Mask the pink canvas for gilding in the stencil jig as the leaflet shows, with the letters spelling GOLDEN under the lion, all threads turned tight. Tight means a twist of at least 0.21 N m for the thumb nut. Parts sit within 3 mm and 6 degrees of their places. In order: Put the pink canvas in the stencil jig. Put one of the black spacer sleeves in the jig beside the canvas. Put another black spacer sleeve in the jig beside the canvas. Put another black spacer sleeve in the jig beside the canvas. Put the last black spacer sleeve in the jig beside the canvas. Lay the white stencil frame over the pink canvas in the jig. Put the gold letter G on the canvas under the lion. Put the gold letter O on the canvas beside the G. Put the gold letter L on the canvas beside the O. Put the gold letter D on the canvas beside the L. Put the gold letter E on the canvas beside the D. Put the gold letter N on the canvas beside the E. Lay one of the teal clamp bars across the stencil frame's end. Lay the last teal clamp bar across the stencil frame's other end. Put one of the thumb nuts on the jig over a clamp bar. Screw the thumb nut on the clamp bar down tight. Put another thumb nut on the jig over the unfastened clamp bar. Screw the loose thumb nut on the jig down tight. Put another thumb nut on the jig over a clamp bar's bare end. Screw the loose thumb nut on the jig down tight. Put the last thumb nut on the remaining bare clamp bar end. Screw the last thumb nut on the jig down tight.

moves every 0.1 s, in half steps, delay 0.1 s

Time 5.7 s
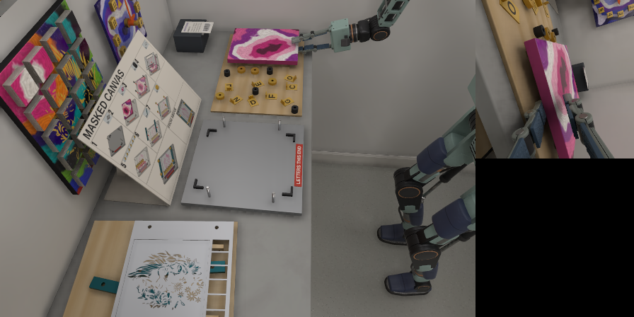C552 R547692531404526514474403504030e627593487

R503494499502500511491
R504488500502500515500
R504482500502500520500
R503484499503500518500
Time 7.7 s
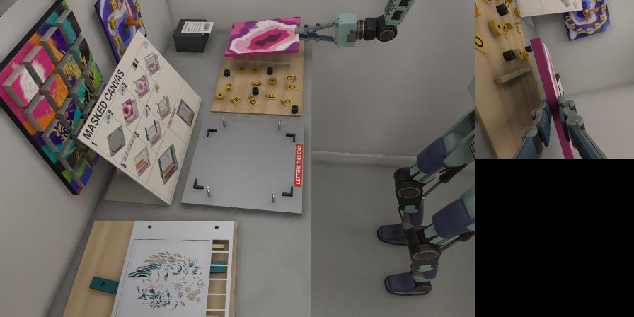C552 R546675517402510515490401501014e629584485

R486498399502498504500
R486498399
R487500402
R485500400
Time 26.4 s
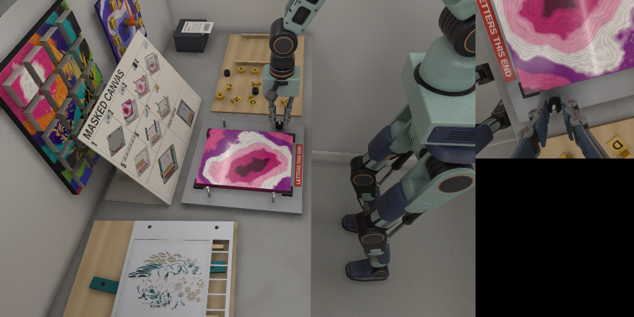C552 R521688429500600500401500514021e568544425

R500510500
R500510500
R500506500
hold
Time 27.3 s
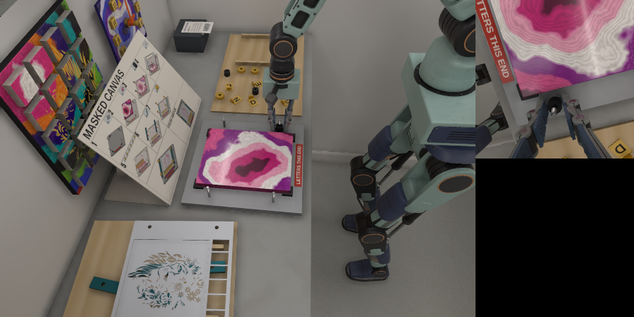C552 R521690429500600500401500514032e567545425

R500486500
R500462500
R501446510
R500442531
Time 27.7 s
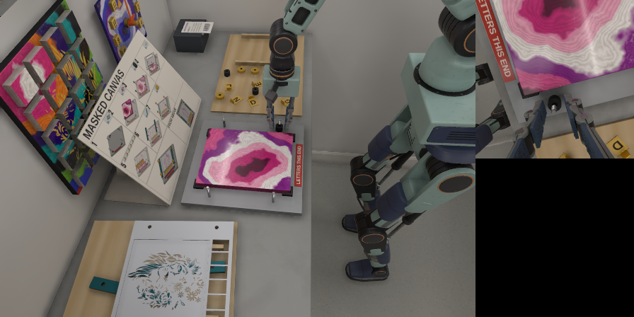C552 R521685429500600500401500514032e572541425

R497458560
R495480587
R495496601
R495500606
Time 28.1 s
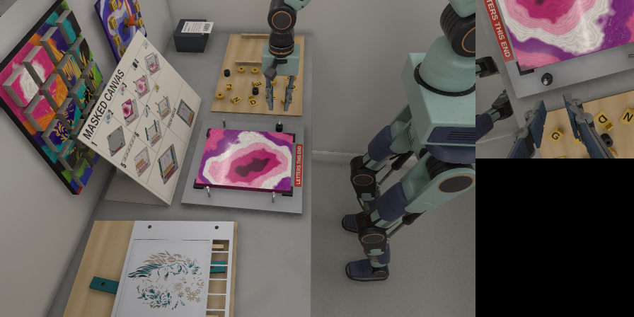C552 R520678444500600500401500514032e575540434

R497500605
R497500605e490514541
R496500604
R495500606
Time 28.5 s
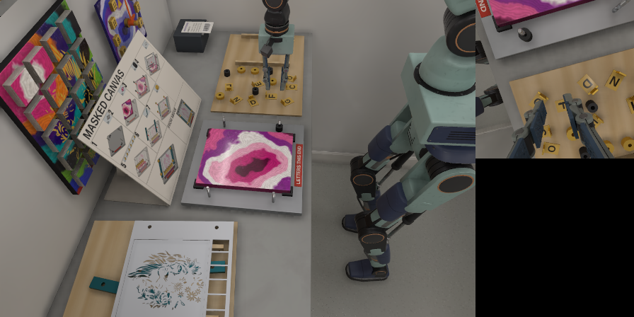C552 R520678467500600499401500514032e573543444

R496500607
R496500604
R495504597
R496514588
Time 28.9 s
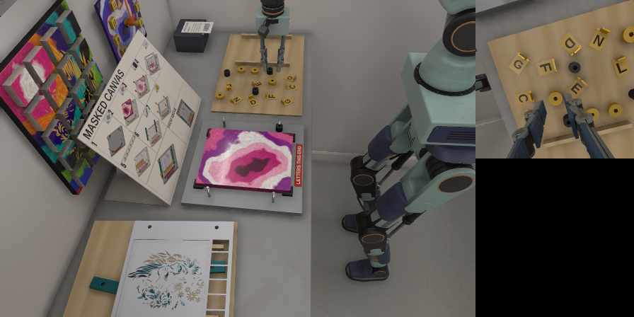C552 R519678489500600499401500514032e572548455

R498526567
R499538535
R499536509
hold
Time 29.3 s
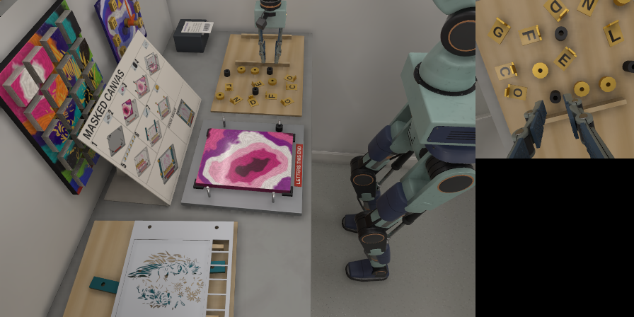C552 R519684501501600499401501514032e569554462

hold
R500498500502500501500
hold
hold
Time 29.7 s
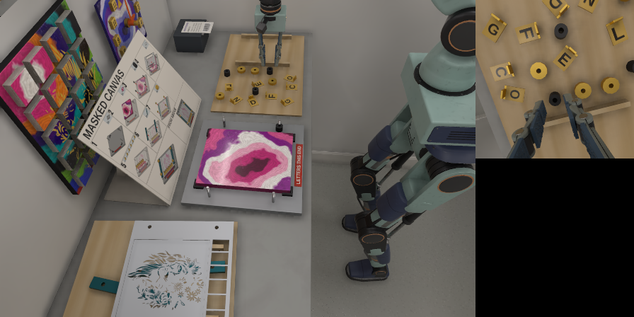C552 R518685501500600500401500514032e569554462

hold
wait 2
R501516503
R501530503
R499536502
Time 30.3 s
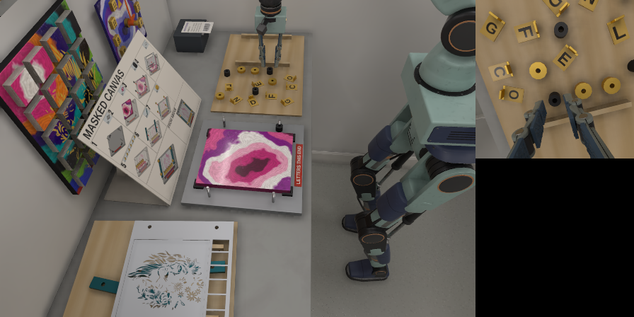C552 R519688501500600500401500514032e567556463

R500530500501500498500
R500518500
R500506500500500500500
hold
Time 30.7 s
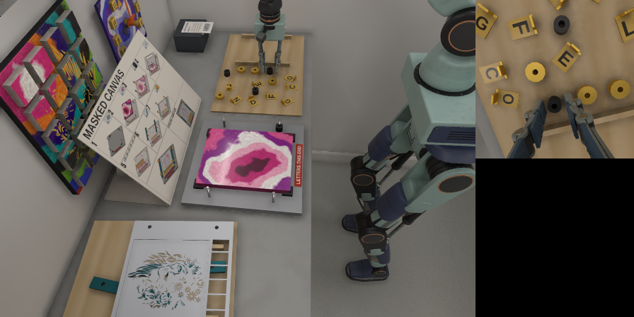C552 R518693501501600500401501514032e565558464

hold
R500500500500500500481
hold
hold
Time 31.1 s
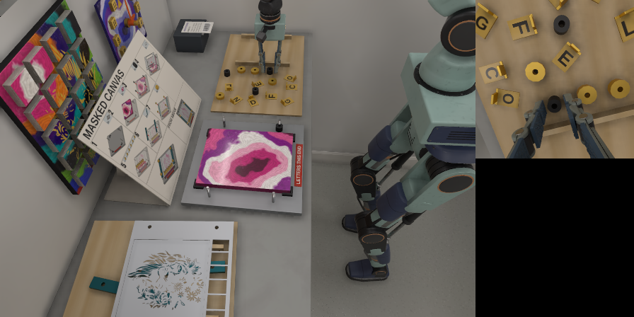C552 R518692502501600500401501514025e566558464

hold
hold
hold
R501496498500500500493
R501474498
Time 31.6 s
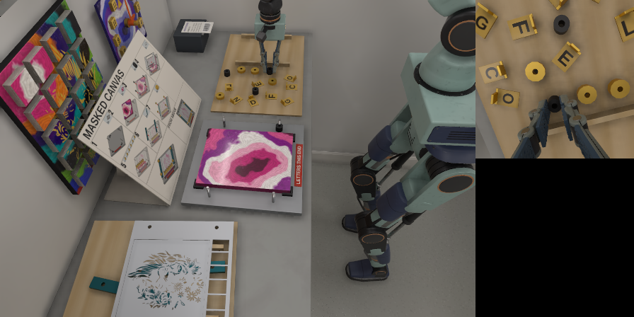C552 R519692501501600500401501514020e566558464

R498448496
R491430480
R485430457
R474452429e503470447
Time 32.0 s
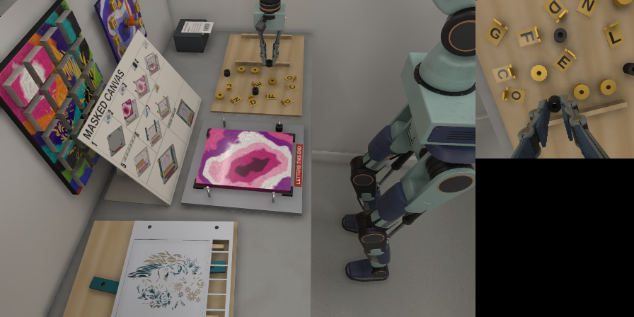C552 R517679497500600500401500514020e570550458

R468480409e490484444
R463496401e486492448
R463500398e485496453
R463500398e485498453
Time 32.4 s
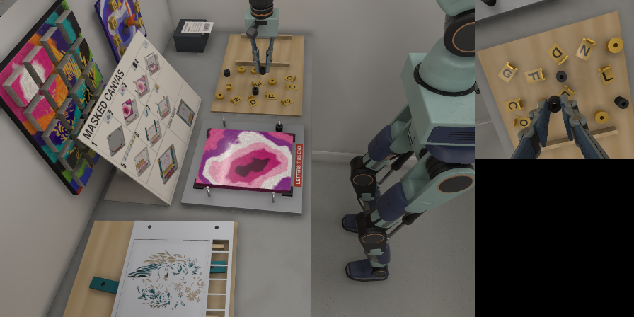C552 R509676476501600501401501514020e568548446

R463500398e485500453
R463500401e484502454
R463502398e484506454
R463502398e482508453
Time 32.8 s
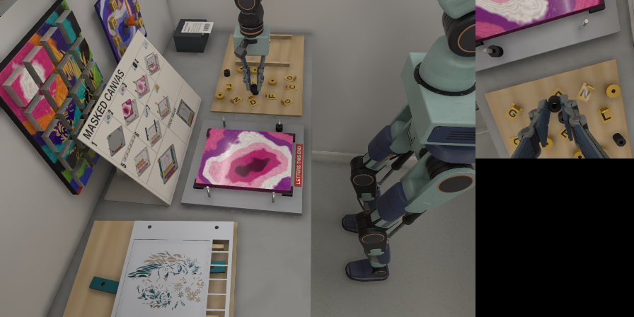C552 R501676454501600501401501514020e564548436

R462500400e484510454
R462500400e484512454
R463502401e484516454
R463500401e484516454
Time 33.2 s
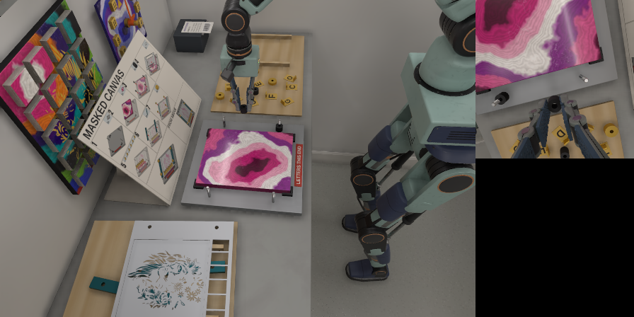C552 R493677432501600501401501514020e560551425

R463500401e482520453
R465500399e482524453
R462500400e482526453
R462500400e482530453
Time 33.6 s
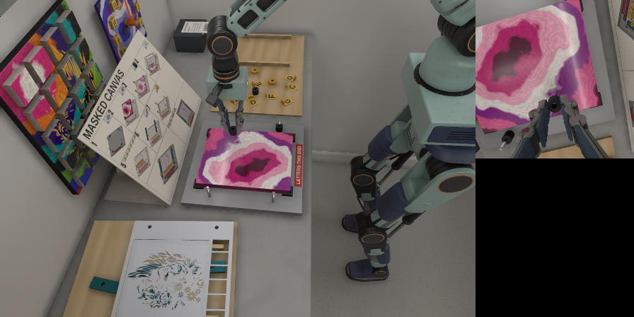C552 R484677411501600501401501514020e556556415

R465500399e482534453
R465502399e482538453
R462500400e481544452
R462500403
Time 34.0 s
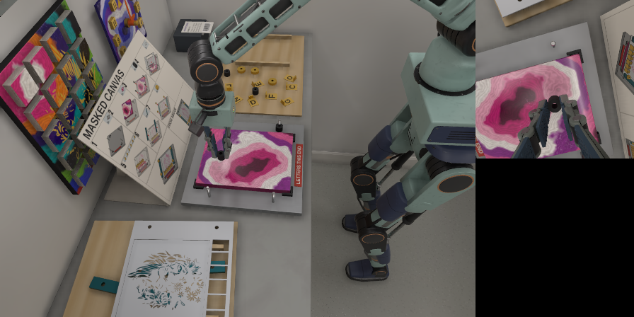C552 R476677389501600501401501514020e552565404

R466502408
R473506426
R480510449
R490506475
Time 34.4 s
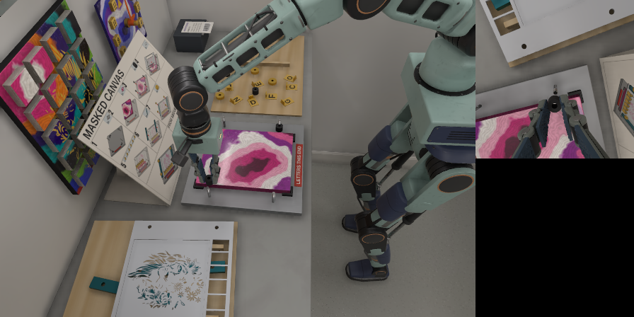C552 R470678372501600501401501514020e548576396

hold
hold
R500500500
hold
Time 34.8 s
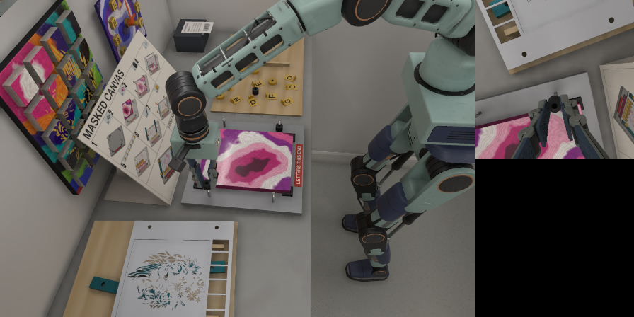C552 R470678371501600500401501514020e548576396

R500500500
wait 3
R499502502
R498506503
R498510503
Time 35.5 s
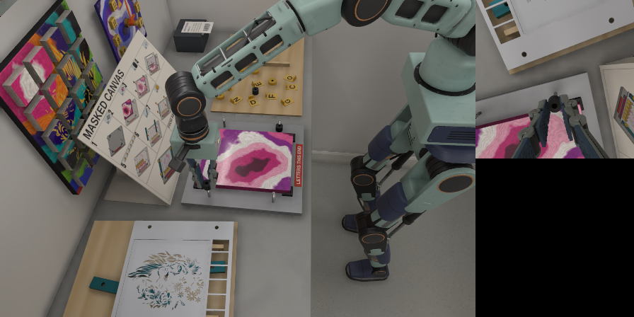C552 R470678372501600500401501514020e548577396

R499512502
R500510500
R500510500
R500510500
